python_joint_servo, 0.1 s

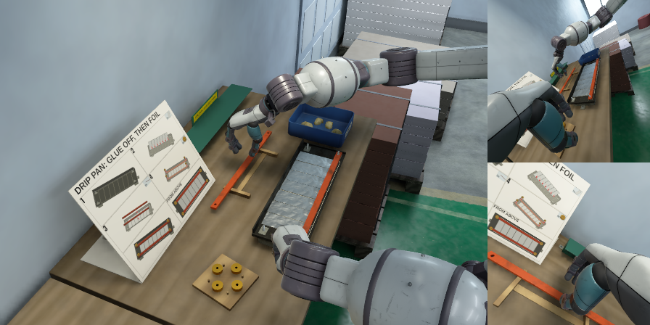R joints 91 14 -72 76 35 -78 61, 882 80 84, 0 0 -100, 100 -3 0, 32, tips 21 32 153, 30 84 155, 6 84 155. L joints 38 95 -28 102 136 -49 -66, 583 517 163, 10 -14 -98, -57 81 -17, 34, tips 21 -31 153, 30 -85 155, 6 -85 154. Torso joints 485. Base. Camera 425 1113 962, 31 -71 -64, -92 -40 0
right.servo_j([1.593, 0.241, -1.262, 1.329, 0.610, -1.359, 1.070])
right.gripper.move(0.032)
right.move_thumb(0.021, 0.032, 0.153)
right.move_index(0.030, 0.084, 0.155)
right.move_middle(0.006, 0.084, 0.155)
left.servo_j([0.665, 1.654, -0.494, 1.773, 2.367, -0.857, -1.161])
left.gripper.move(0.034)
left.move_thumb(0.021, -0.031, 0.153)
left.move_index(0.030, -0.085, 0.155)
left.move_middle(0.006, -0.085, 0.154)
torso.move(0.485)
base.move(0.000, 0.000, 0.000)

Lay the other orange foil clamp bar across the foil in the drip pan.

right.servo_j([1.574, 0.230, -1.268, 1.306, 0.592, -1.336, 1.071])
right.gripper.move(0.031)
right.move_index(0.030, 0.084, 0.154)
left.servo_j([0.665, 1.652, -0.493, 1.771, 2.364, -0.858, -1.159])
left.move_thumb(0.022, -0.031, 0.153)
